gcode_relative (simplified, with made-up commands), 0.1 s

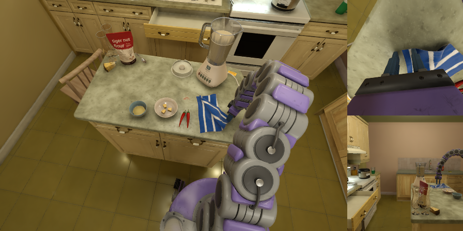R 573 -15 963, -3 0 -100, -91 41 2, 34. Base. Camera 38 162 1784, 46 16 -87, 32 -95 0

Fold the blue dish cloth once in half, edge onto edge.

G91 G1 X-0.6 Y-0.4 Z-1.0
